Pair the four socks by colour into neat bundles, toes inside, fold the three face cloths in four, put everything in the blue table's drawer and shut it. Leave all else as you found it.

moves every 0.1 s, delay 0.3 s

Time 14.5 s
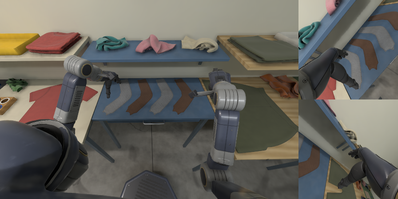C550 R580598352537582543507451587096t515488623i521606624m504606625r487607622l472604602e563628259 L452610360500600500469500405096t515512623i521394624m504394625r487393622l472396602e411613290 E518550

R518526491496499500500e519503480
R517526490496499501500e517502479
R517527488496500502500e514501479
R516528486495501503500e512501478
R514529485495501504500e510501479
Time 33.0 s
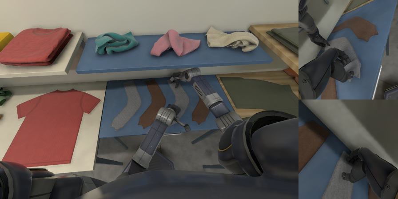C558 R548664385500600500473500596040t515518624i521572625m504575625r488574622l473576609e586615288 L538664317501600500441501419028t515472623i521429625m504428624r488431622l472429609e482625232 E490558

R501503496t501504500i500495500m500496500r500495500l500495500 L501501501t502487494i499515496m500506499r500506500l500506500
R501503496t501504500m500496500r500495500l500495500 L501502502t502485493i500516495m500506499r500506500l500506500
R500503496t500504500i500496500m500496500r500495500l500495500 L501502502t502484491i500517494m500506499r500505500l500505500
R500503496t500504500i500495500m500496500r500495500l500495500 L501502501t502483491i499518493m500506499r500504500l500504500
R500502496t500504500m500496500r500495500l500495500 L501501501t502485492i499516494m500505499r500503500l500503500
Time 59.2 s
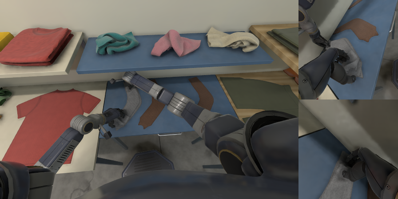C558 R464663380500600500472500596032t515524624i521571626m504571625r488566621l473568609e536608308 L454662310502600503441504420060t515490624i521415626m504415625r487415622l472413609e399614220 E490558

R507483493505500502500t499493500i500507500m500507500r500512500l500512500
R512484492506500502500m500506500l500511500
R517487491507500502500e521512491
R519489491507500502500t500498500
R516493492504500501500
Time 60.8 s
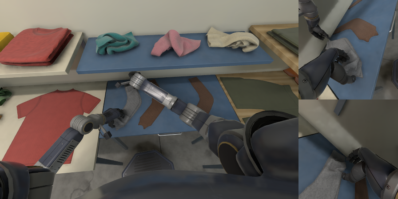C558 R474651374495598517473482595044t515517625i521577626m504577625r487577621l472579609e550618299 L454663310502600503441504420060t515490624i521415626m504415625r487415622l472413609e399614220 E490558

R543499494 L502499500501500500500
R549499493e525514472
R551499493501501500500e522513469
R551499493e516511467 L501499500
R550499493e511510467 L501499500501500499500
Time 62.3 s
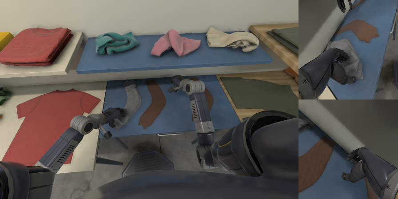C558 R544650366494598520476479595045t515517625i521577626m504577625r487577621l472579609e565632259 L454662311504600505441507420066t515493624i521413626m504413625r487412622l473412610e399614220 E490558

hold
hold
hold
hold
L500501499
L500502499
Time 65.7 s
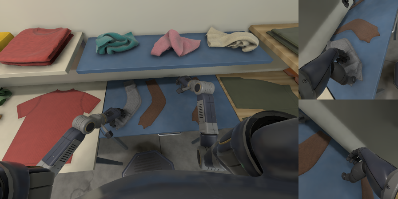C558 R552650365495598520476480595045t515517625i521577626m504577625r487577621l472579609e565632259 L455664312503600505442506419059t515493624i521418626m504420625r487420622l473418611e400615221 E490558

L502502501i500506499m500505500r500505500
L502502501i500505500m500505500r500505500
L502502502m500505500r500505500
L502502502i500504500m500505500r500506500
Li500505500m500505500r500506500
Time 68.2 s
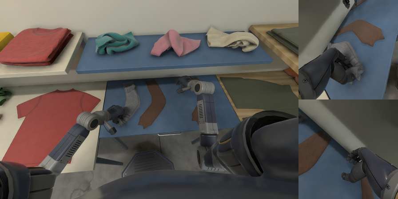C558 R552650365495598520476480595045t515517625i521577626m504577625r487577621l472579609e564632258 L458664316504600506442507419012t515481624i520455624m504454624r487453621l472410609e402618225 E490558

Lt504466486l501501500
Lt504465485
Lt504465485
hold
Lt504464485l500501500
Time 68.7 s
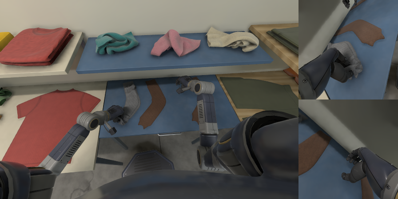C558 R552650365495598520476480595045t515517625i521577626m504577625r487577621l472579609e565632258 L458664316504600506442507419001t515473623i520456623m504457623r487453621l472414610e402618225 E490558

hold
L500501499
hold
L500501499l500501500
hold
hold
L500500499
hold
L500501499
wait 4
L500499499
L501496500
L502493501499501500500
L502489502
L503487503499500501500
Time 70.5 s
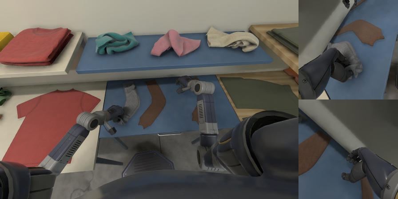C558 R552650365495598520476480595045t515517625i521577626m504577625r487577621l472579609e565632258 L458664316504600506442507419001t515472623i520455624m504457623r487453621l473415610e402618225 E490558

L504487505499500501500
L506487507498500502500
L507487508498500502500
L508489509497500502500
L508492510497500502500
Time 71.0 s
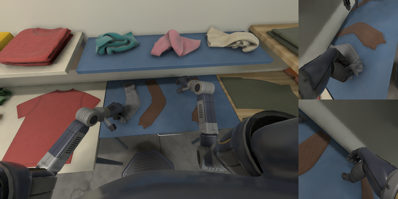C558 R552650365495598520476480595045t515517625i521577626m504577625r487577621l472579609e565632258 L459658318503600504441505419001t516472623i521455624m504457623r487453621l473415610e402619230 E490558

L509494511497500503500
R500499499 L509496512496500503500
L509496512495500504500
L509497513495500504500
L510499513495500504500
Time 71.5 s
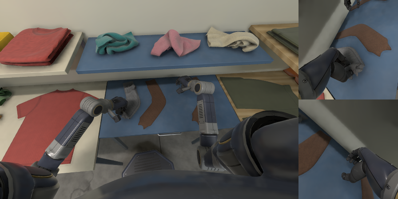C558 R552650365495598520476480595045t515517625i521577626m504577625r487577621l472579609e565632258 L463653324498600498441498420001t516472623i521455624m504457623r487453621l473415610e404620243 E490558

L510500512495500503500
L510502512496500503500
L509504512496500504500
L509505511496500503500
L509507511496499503500
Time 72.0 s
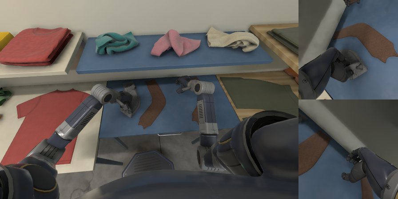C558 R552650365495598520476480595045t515517625i521577626m504577625r487577621l472579609e564632258 L468652331492599488441485421001t516472623i521455624m504457623r487453621l473415610e405616261 E490558

L508509510496500504500
L507509508495500504500
L505509506495500503500
L504509505496500503500
L502507504498500502500
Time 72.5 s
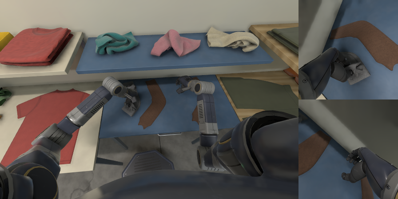C558 R552650365495598520476480595045t515517625i521577626m504577625r487577621l472579609e564632258 L473656337485597479443474422001t516472623i521455624m504457623r487453621l473415610e410611274 E490558

L501504501499500501500
L501502500499500501500
hold
hold
hold
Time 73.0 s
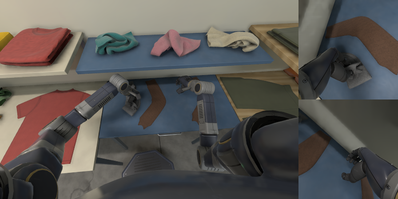C558 R552650365495598520476480595045t515517625i521577626m504577625r487577621l472579609e564632258 L475660340480594473444466424001t516472623i521455624m504457623r487453621l473415610e414609280 E490558

hold
hold
L499500498
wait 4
L500499500502500499500t503468487i498514492m501503497r500497501l500501500
L500499500503500498500t501484495i500496499m499488501r499488501l500502500
L501499500503500497500t500505500i501476502m499472503r499478501l500504500
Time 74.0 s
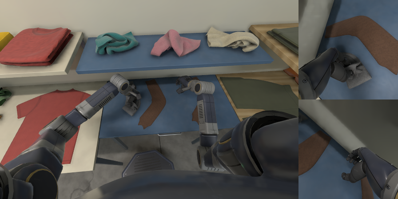C558 R552650365495598520476480595045t515517625i521577626m504577625r487577621l472579609e564632258 L475660340480594472444465424001t516472623i521455624m504457623r487453621l473415610e414609280 E490558

L502498501504500497500t499514502i500473502m500471503r500477500
L502498502504500497500t499520502i499477500m502479500r500480500
L501499502504500497500t499511501i499486499m501489499r500490499
L502499502504500497500t500503500i500494499r501494499
L502499502504500498500m500498500
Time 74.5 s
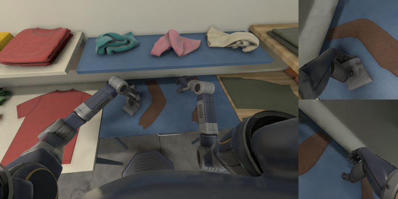C558 R552650365495598520476480595045t515517625i521577626m504577625r487577621l472579609e564632258 L476660341484596478443473422032t515478624i521431626m503429626r487431622l472419610e414610278 E490558

L502499502504500498500
L502500502504500497500
L502500503503500497500
L502499503503500497500
L503499503504500497500
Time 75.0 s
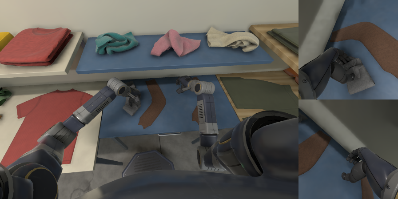C558 R552650365495598520476480595045t515517625i521577626m504577625r487577621l472579609e564632258 L477660343489598485442481421047t515484624i521422625m504422625r488422621l472419610e413612275 E490558

L503499503504499497500
L503499503504500497500e499500498
L503499504504500498500
L503500504504500498500
L504500504504500497500
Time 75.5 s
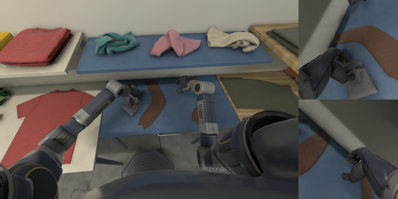C558 R552650365495598520476480595045t515517625i521577626m504577625r487577621l472579609e564632258 L479660345494599491442490420047t515484624i521422625m504422625r488422621l472419610e413614272 E490558

L504499505504500497500
L504499504504500497500
L503500502
hold
hold
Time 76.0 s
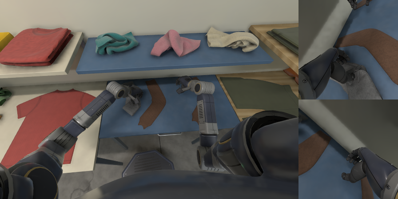C558 R552650365495598520476480595045t515517625i521577626m504577625r487577621l472579609e564632258 L481660348499600498441498419047t515484624i521422625m504422625r488422621l472419610e413615271 E490558

hold
L499496499501500499500
L499491499503500498500
L498485497505500497500
L498483496506500496500
L496487494505500496500
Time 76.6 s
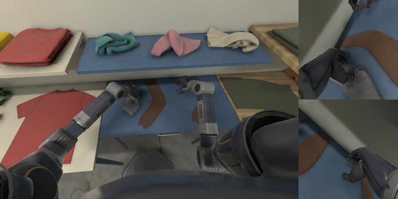C558 R552650365495598520476480595045t515517625i521577626m504577625r487577621l472579609e564632258 L481659349501600501441502419047t515484624i521422625m504422625r488422621l472419610e413616270 E490558

L494493492504500497500
L492497489504500498500
L489498484503500498500
L486499479e495507472
L484499476501500499500e496507469
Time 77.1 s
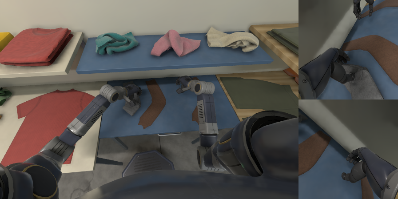C558 R552650365495598520476480595045t515517625i521577626m504577625r487577621l472579609e564632258 L480653347508599511442513420047t515484624i521422625m504422625r488422621l472419610e412619262 E490558

L483499475501500499500e498506467
L484499477e498504470
L488499483500500500500e498501480
L493500489
L497500494
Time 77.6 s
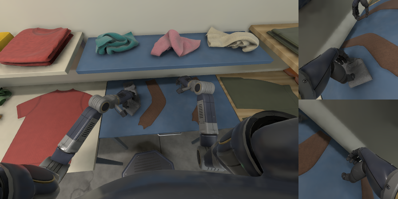C558 R552650365495598520476480595045t515517625i521577626m504577625r487577621l472579609e564632258 L471652335510598514442518420047t515484624i521422625m504422625r488422621l472419610e411624245 E490558

hold
hold
L499507496499501501500t500497500i500503501m500503500r500503500l500502499
L499514493498502502500t501491499i500503500m500502500l500504499
L499515494498501501500t500497500i500502500m500503500l500501500
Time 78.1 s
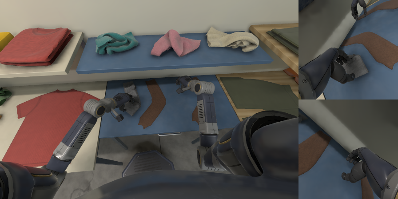C558 R552650365495598520476480595045t515517625i521577626m504577625r487577621l472579609e565632258 L469652331510598514442517420047t515484624i521422625m504422625r488422621l472419610e410624238 E490558

L500515495498501501500t500491499i500505500m500503500l500501500
L500516497t500502500i500501500m500501500
L500515499
L500509499i500498500
hold
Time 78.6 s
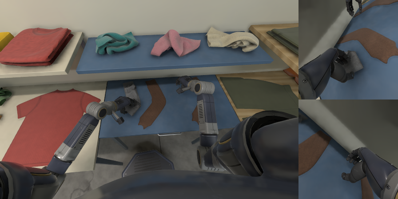C558 R552650365495598520476480595045t515517625i521577626m504577625r487577621l472579609e565632258 L468660329508599511440513421035t515476624i521427625m504426625r488425621l473422609e410624237 E490558

L499500499
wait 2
L500501499
Lm499499500
L500501499
hold
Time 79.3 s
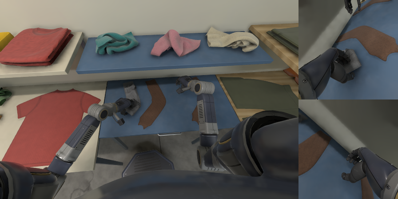C558 R552650365495598520476480595045t515517625i521577626m504577625r487577621l472579609e564632258 L468663329508599511440514421039t515480624i521426625m504426625r488425621l473423609e411624236 E490558

L500501499
Lm500499501
L500501500i500499500
Lt500501501
hold
L500502499
L500502499t499501500m501499500
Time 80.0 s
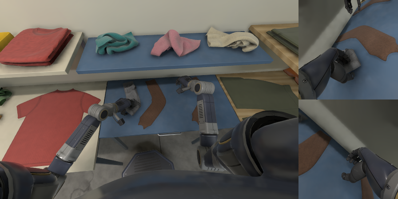C558 R552650365495598520476480595045t515517625i521577626m504577625r487577621l472579609e564632258 L468663329508599511440514421040t516480624i521426625m504426625r488425621l473423609e411624236 E490558

Li500499501
Lt499496500i500503500m500504500r500504500l500505500
L501502500t500495500i500505500m500505500r500505500
L502501501i500506500l500505500
L502501501t500495500i500505500m500505500r500505500l500505500
L501501501t500495500i500506500m500505500r500504500l500505500
L501501501t500495500i500506500m500505500r500504500l500505500
L502502501t500495500i500506500m500505500r500505500l500505500
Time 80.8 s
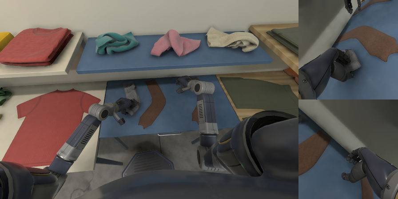C558 R552650365495598520476480595045t515517625i521577626m504577625r487577621l472579609e565632258 L469663330508599511440514421031t515476625i521430626m504430625r488430621l472428609e411624237 E490558

L502502501t500495500i500507500m500505500l500505500
L501502501t500495500i500507500m500505500r500504500l500505500
L501502501t500495499i500507499m500505500r500505500l500505500
L501502501t500494500i500508499m500505500l500505500
L501503500i500508499m500505500r500505500l500505500
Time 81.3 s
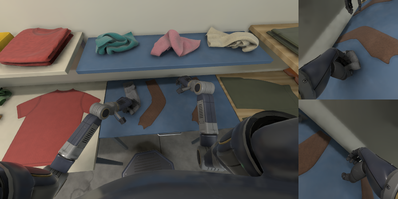C558 R552650365495598520476480595045t515517625i521577626m504577625r487577621l472579609e564632258 L470663331509599511440514421017t515469625i521437626m504436625r488436621l472436609e411625238 E490558

L501503500t500495500m500505500r500505500l500505500
L501502501t500493499i500502499m500505500r500505500l500505500
L501503501t500492499m500505500r500505500l501505500
L501503500t500496499m500506500r500505500l501505500
Lt501489497i500506499m500503499r500505500l501502500
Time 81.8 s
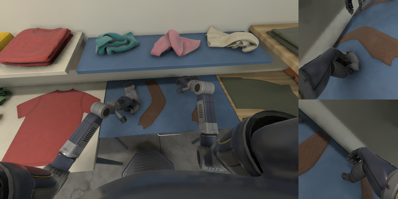C558 R552650365495598520476480595045t515517625i521577626m504577625r487577621l472579609e564632258 L470663332509599511440514421008t515466625i521444626m504443626r488443622l472444609e412625239 E490558

Lt503474490i499514496m500506497r500505500l500502500
Lt505461480i498520491m501510494
L500502498t505458477i498522489m501511494
hold
hold
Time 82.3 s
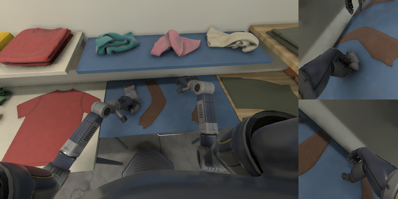C558 R552650365495598520476480595045t515517625i521577626m504577625r487577621l472579609e564632258 L471663333508599511440514421004t515464625i522446626m504445625r488449622l473449609e412625240 E490558

hold
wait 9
L500501500
L500499500499499501500
L501495500498498501500
L502491501498497501500
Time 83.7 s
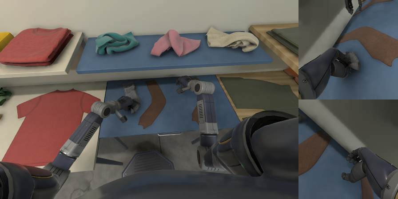C558 R552650365495598520476480595045t515517625i521577626m504577625r487577621l472579609e564632258 L471663333508599511440514421002t515462625i521446626m505446625r488450623l472450609e412625240 E490558

L503488503498496502500
L504487504498496502500
L505487505498494502500
L506488506498493502500
L506489508498492501500
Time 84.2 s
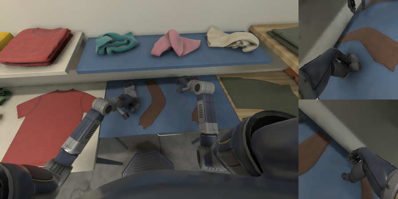C558 R552650365495598520476480595045t515517625i521577626m504577625r487577621l472579609e565632258 L472659334505600508444509418002t515462625i521446626m505446625r488450622l472450609e413625243 E490558

L505490510498491501500
L503492510498491501500
L502494509499491501500
L500495510499490501500
L499496510499489500500
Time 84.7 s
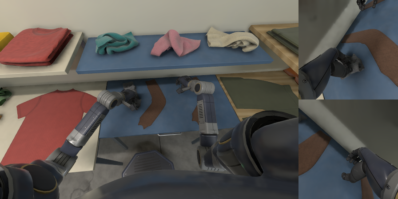C558 R552650365495598520476480595045t515517625i521577626m504577625r487577621l472579609e564632258 L474653338502600504456504410002t514462625i521446626m505445625r488450622l472450609e415624253 E490558

L498497511499489500500
L499497511499490501500
L499498511499490501500
L498498511499489500500
L498499511500489500500
